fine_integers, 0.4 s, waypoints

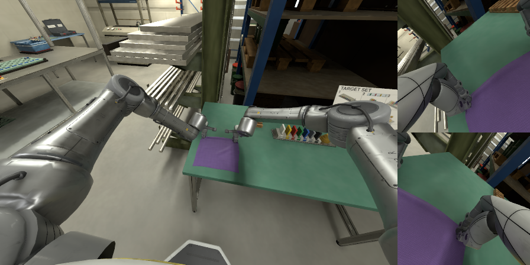R 740 -112 16, 0 0 -100, 100 -2 0, 0, tips 17 40 134, 24 48 134, 6 52 135, -11 46 60. L 745 88 16, 0 0 -100, -100 3 0, 0, tips 17 -39 134, 24 -47 133, 7 -50 134, -11 -47 60. Base. Head 10 44. Camera 135 15 639, 71 13 -70, 18 -98 0
73952,-11203,1599,22463,21921,43,0,1688,4010,13356,2429,4805,13358,590,5171,13460,-1089,4624,6039,74489,8810,1585,-21860,22529,-16,0,1666,-3909,13410,2395,-4742,13333,673,-5004,13386,-1076,-4680,6027,0,0,0,1760,7684

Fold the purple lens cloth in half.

74022,-11503,2661,22457,21902,22,0,1886,5899,12658,2210,4161,13083,561,4448,12978,-1088,4688,6043,74470,8810,2510,-21916,22392,-66,0,1872,-6046,12660,2195,-4149,13036,575,-4197,12981,-1074,-4630,6038,3,2,0,1756,7714
